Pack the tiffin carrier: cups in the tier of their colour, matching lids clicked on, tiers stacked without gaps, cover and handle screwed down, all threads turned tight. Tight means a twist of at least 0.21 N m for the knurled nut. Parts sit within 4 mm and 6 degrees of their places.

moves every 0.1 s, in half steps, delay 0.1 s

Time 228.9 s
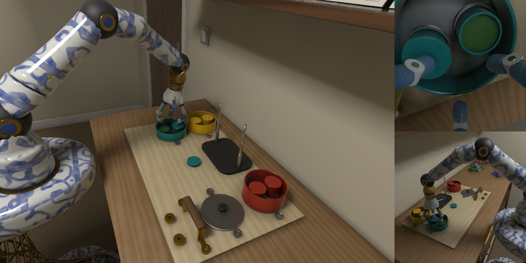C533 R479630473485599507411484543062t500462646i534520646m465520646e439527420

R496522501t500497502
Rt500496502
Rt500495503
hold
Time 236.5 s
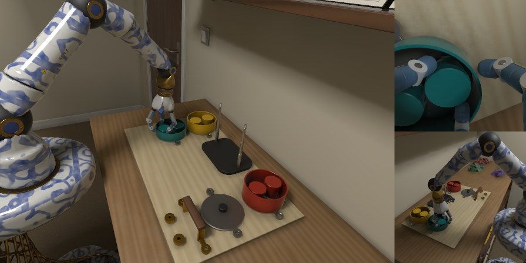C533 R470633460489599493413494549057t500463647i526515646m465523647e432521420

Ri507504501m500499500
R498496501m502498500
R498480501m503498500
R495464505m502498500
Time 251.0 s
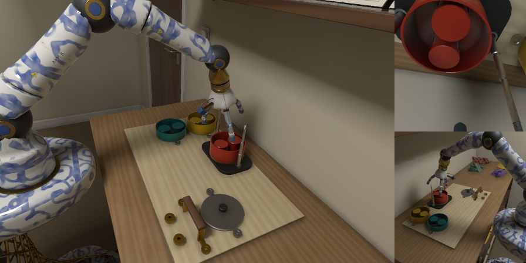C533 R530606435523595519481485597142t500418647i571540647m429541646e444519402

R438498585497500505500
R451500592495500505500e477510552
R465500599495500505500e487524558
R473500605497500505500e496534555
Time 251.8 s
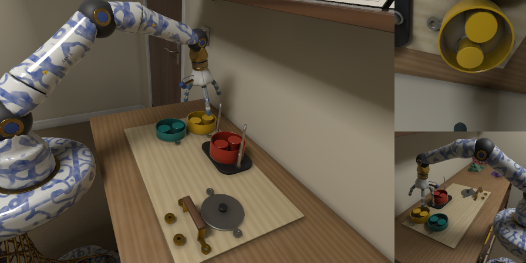C533 R513608476516598513481490598142t500418647i571540647m429541646e437527422

R497576528
R498562509
R500536500500500500500
hold
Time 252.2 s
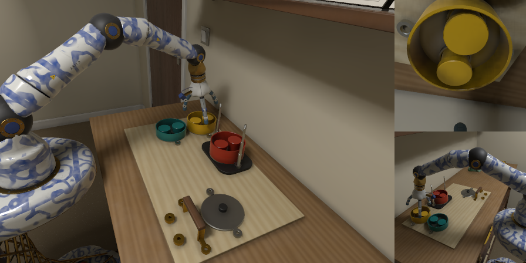C533 R513622481516598514481490598142t500418647i571540647m429541646e439536428

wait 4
R499500498
hold
hold
R500528500
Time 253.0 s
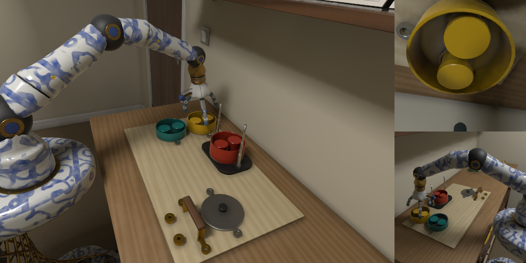C533 R513623481516598513481490598142t500418647i571540647m429541646e440536428

R500554500
R500562500
R500556500502500499500
R500532500
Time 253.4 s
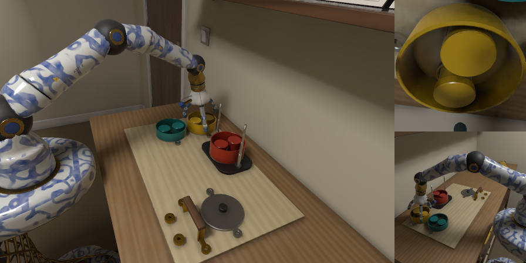C533 R513633481516598513481490598142t500418647i571540647m429541646e441540429

hold
hold
hold
Rt500503500i497499500m503498500
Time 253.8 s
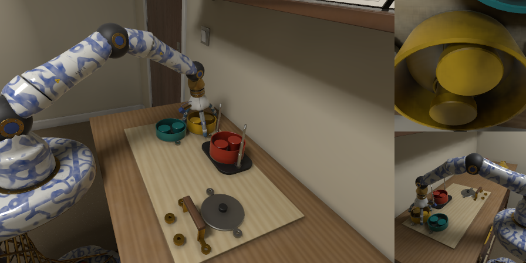C533 R513637481516598514481489598142t500419647i569540647m431540647e442542430

Rt500505500i495498500m505497500
Rm505497500
Rt500504500i496498500m505498500
Rt500503500i496498500m505498500
Rt500503500i496498500m505497500
Rt500503500i496498500m499500500
Rt500503500i496498500
Rt500503500i501500500m499501501
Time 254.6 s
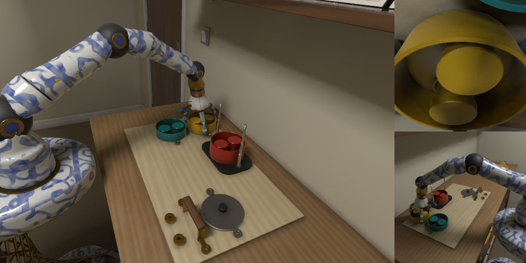C533 R513637481516598514481489598130t500427647i562536647m436537646e442542430

Rt500503500
Rt500502500i495497501m506497501
Rt500508502i485491502m515492503
R500500500t500515502i477487502m522487503
Rt500517502i476486502m522487503
R499496498i477487502
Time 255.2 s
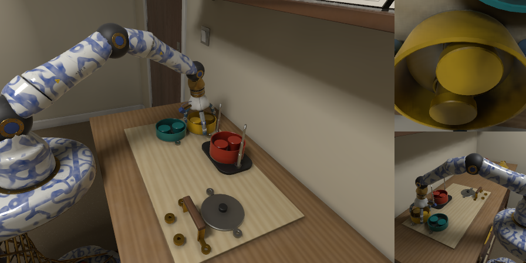C533 R513637481516598514481489598126t500429647i561535647m438536647e442542430

R499476498
R500450500501500498500
R500420500503500495500e478460494
R498398499503500495500
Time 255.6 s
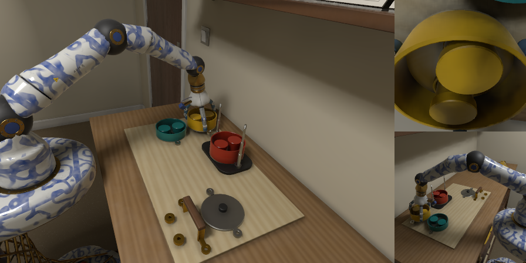C533 R513630481517598514481489598125t500429647i561534647m438535647e441540429

R498388501503500495500
R499390498501500496500
R500392500501500496500
R501394496503500495500
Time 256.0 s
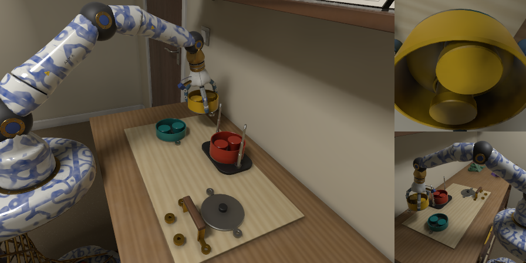C533 R513607481521597516481488597125t500429647i561534647m438535647e435529425

R510400476503500495500i477486502
R521414455
R533446431
R538476413499500498500
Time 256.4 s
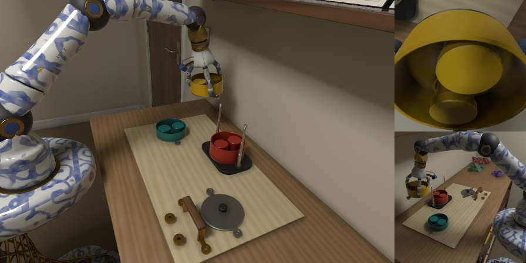C533 R516587474523596518481487597125t500429647i561534647m439535647e433522419

R542490403
R542494403e515486465
R543498405e518492466
R543500405m519487503e521496463
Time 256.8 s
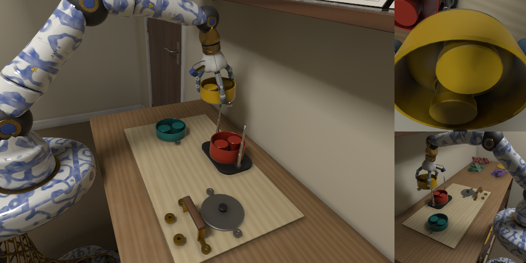C533 R525586453524596517480487597125t500429647i561534647m439535647e436517410

R544498403499500502500e527502463
R541500408497500505500e535512468
R530506436494502510500
R515508465493500512500
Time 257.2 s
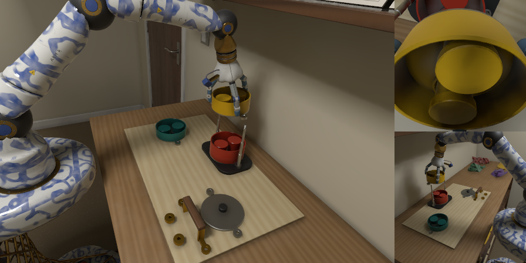C533 R534587434521596516481488597125t500429647i561534647m438534647e442518403

R505504486496500507500
Ri478486501
hold
hold
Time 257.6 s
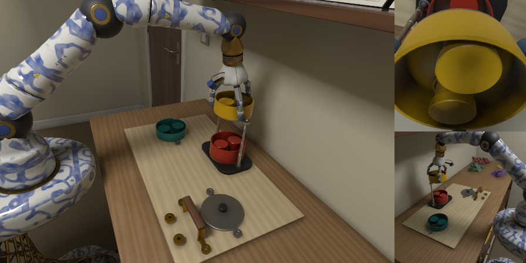C533 R535588431516598514482489598125t500429647i561534647m438534647e447522402

R501504502501498502500
R501510502
R500520500
R498530501
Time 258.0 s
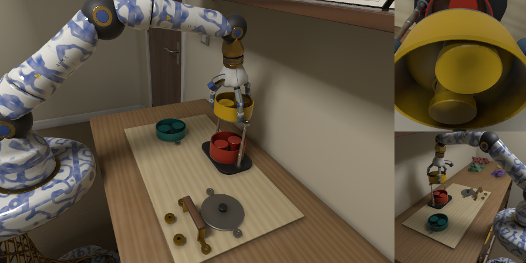C533 R536590431515598514481489598125t500429647i561533647m438534647e448523402

R500546500
R500560500
R500566500
R498564499
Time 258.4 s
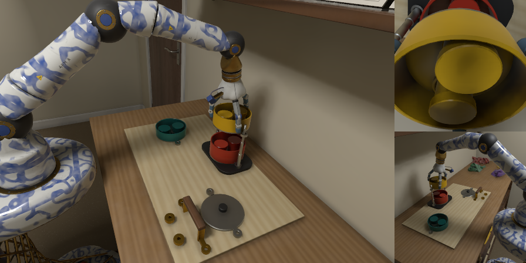C533 R536602431515598514481489598125t500429647i561533647m438534647e449525403

R498564499
R498560501500500500500
R500546500t501517502i479486501m518488502
R500528500
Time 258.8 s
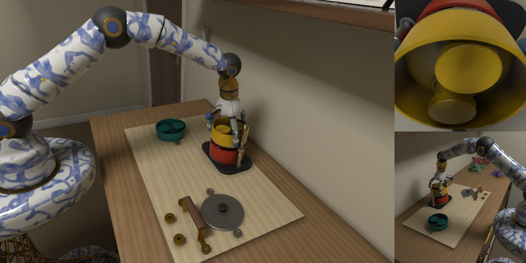C533 R536616431515598514481489598125t500428647i561533647m438534647e451528404

R498512501
hold
hold
R500498500
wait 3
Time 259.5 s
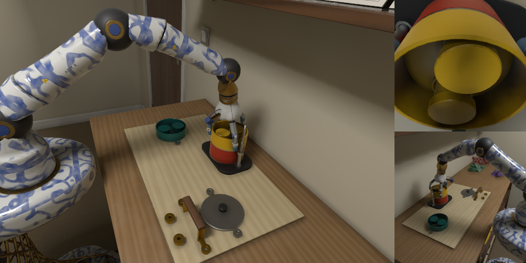C533 R536619431515598514481489598126t500428647i562533647m438534647e452530404

Rt501517502i479485501m518489502
Rt501518502
Rt501518502
Rt501518502
Rt501517502i480486501m517490502
Rt501508502i491493502m508495502
Rt500499500i501500500m500500501
Rm499500500
Rt500499500i501501500m499501500
Rt500498500i501501500m499501500
Rt500497500i502502500m498501500
Rt500492500i507506500m493505500
Ri507506500
Rt500496500m496504500
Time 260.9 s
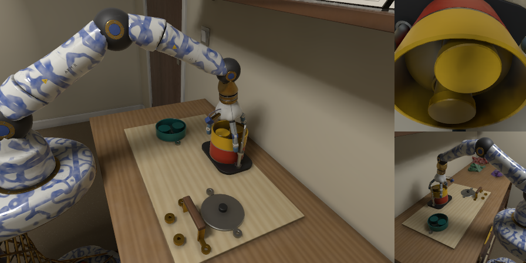C533 R536618431515598514481489598142t500420647i568538647m431538647e452530404

Ri501502500
Rm500501500
hold
R500486500
R500464500
R481448497
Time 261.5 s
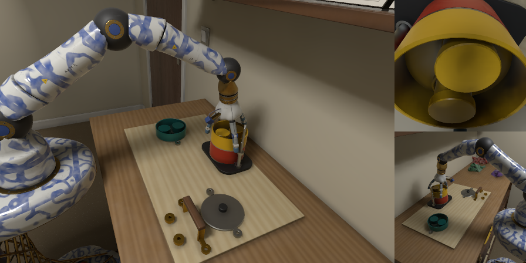C533 R536617431515598514481489598142t500418647i571541647m429541647e452529404

R452442492
R423456490
R404478489499500502500
R394494492
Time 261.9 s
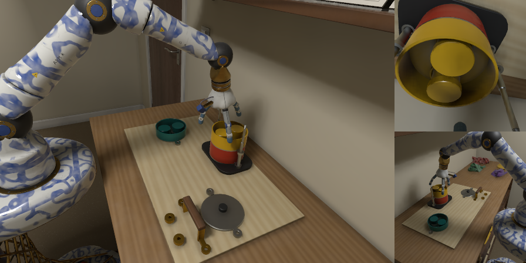C533 R526607430516598514481489598142t500418647i571541647m429541647e443518402

R391498497
R391500509497500503500
R393500525
R403500545
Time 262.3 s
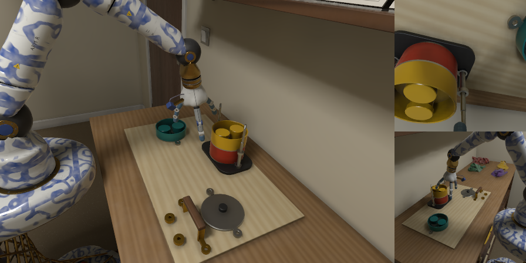C533 R503606429515598514481489598142t500418647i571541647m429541647e426505398

R416500563497500503500
R433500583497500505500
R452500596e485510545
R472508601499500502500e497522557
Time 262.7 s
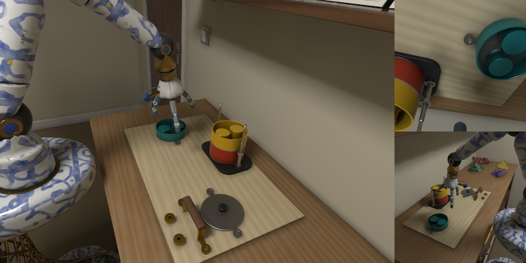C533 R484606442514598512482491598142t500418647i571541647m429541647e416502400

R484520602499500502500
R491546581499500502500
R497578551
R500584523
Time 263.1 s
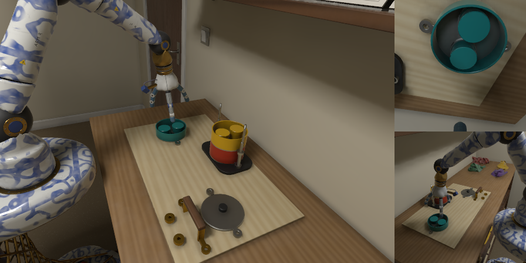C533 R480611463512599510482493598142t500418647i571541647m429541647e418508413

R500568506
R499542498
R499518496
hold
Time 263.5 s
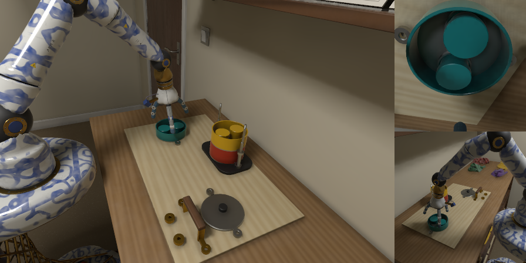C533 R480626466512599510482492598142t500418647i571541647m429541647e422514419

hold
R502502499
R502522499
R502544499
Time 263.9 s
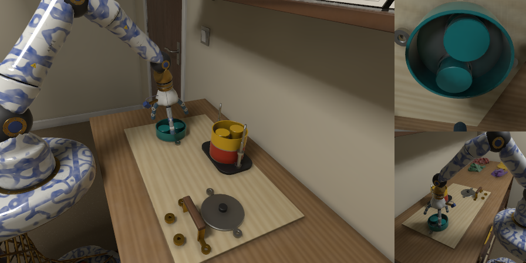C533 R480627466512599510482492598142t500418647i571541647m429541647e422515419

R500554500
R500550500
R500530500
hold
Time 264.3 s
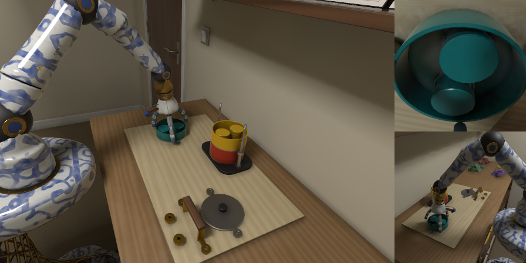C533 R480637466512599510482492598142t500418647i571541647m429541647e426519423

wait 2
Rt500503500i498499500m502499500
Rt500505500i496498500m504498500
Rt500505500i496498500
Rt500504500i496498500m503498500
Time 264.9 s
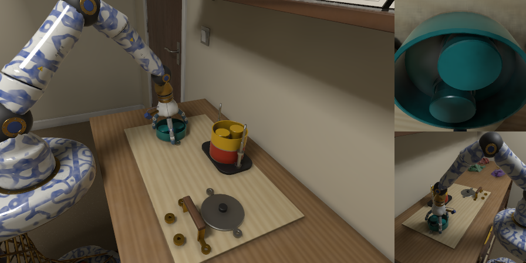C533 R480638466512599510482492598141t500421647i568539647m432539647e427520423

Rt500504500i496498500m503498500
Ri496498500m503498500
Rt500503500i497498500m503498500
Rt500503500i497498500m503499500
Ri497498500m503499500
Rt500500499i501500500m503499499
Rt500502501i496498501m503498501
Rt500509502i487492502m511494502
Rt500516503i478487502m519489503
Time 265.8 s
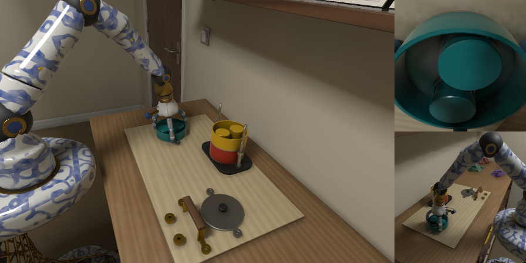C533 R480638466512599510482492598128t500427646i563536647m438536647e427520423

Rt500517502i477486502m522487502
R499496498
R499476498
R500450500i477487502m520488502
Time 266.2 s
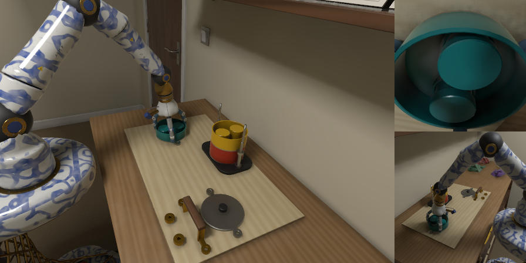C533 R480638466512599510482492598124t500429647i561535647m440535647e427520423

R500422500
R502398499e465460472
R507390496
R512392492
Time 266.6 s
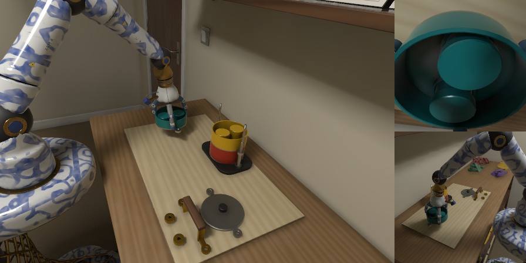C533 R480620466512599511482492598124t500429647i561535647m440534647e421513418

R524398483
R535402476
R549412468
R562428460
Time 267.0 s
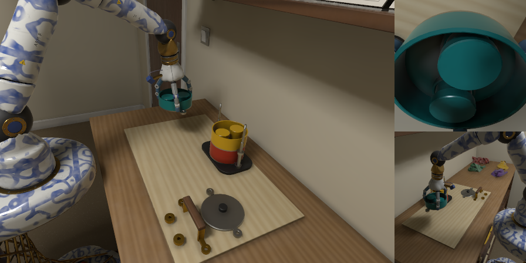C533 R486598462512599511482492598124t500429647i561535647m440534647e418507410

R575446455
R583462448
R586478443
R588490443
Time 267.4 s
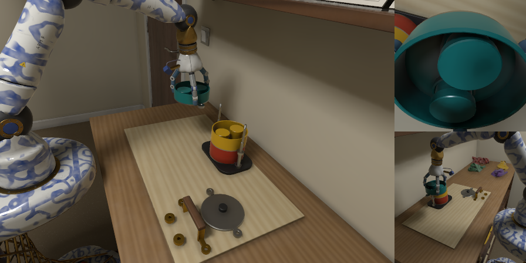C533 R503588451512599510482492598124t500429647i561535647m440534647e425508407

R589496445
R588500443i478486502m521489502
R586502443e560544492
R583502446e560550492
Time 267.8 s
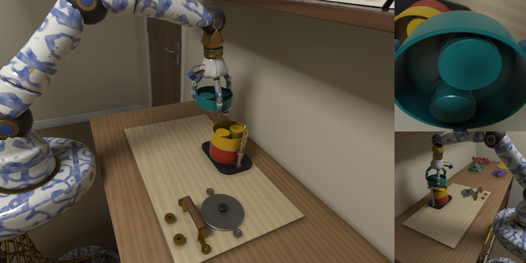C533 R522588439511599510482492598124t500429647i561535647m440535647e438515405

R567506457
R545508469
R523504485
hold
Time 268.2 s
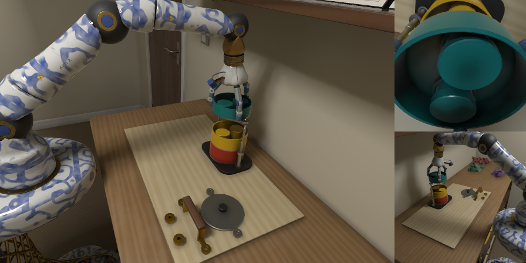C533 R535589431512599510482492598124t500429647i561535647m440535647e449525403

hold
hold
R500506500
R500516500
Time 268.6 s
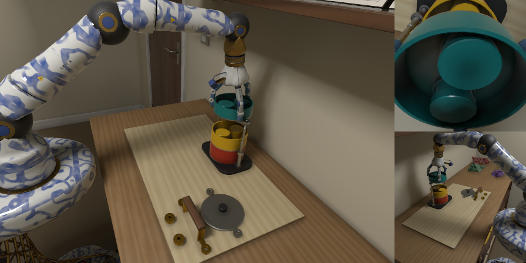C533 R536590431512599510482492598124t500429647i561535647m440535647e450526402

R498530501
R498540501
R500554500
R500560500
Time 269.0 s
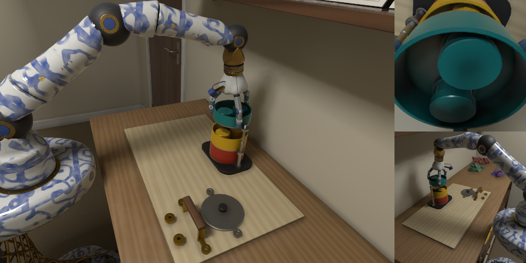C533 R536598431512599510482492598124t500429647i561535647m440535647e450527403

R498550499t501516502i477486502m520488502
R498530499
R498512499
hold
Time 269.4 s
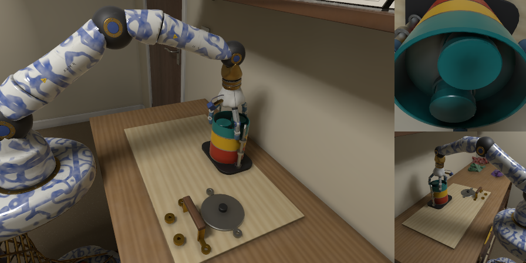C533 R536608431512599510482492598124t500429647i561535647m440535647e451529404

hold
R500500500t500508501i489493502m510494502
Rt500500499i500499500m501500500
Rt500499500i501500500m499501500
Rt500499500i501501500m499501500
Rt500498501i501501501m499501501
Rt500498501i502501501m498501501
Rt500492500i507504500m493504500
Rt500492499m493504499
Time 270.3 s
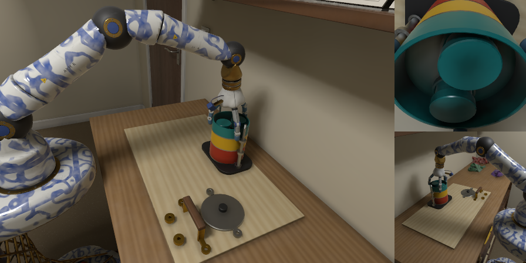C533 R536608431512599510482492598131t500426647i564537647m437536648e452529404

Rt500494499m494503499
R500500500i502501500
Ri501501500
hold
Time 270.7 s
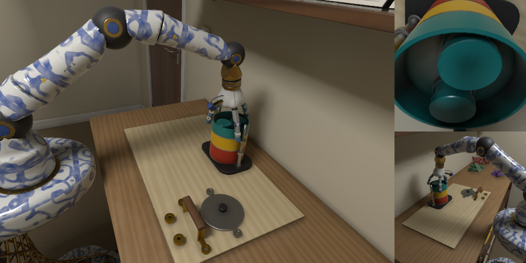C533 R536608431512599510482492598142t500418646i571541647m429541647e452529404

R500488500
R500470500
R500456500
R500454500
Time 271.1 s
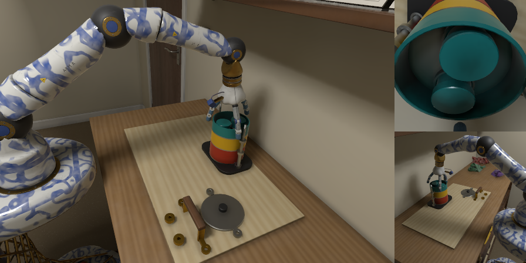C533 R536603431512599510482492598142t500418646i571541647m429541647e451528404

R500466500
R500484500
hold
hold
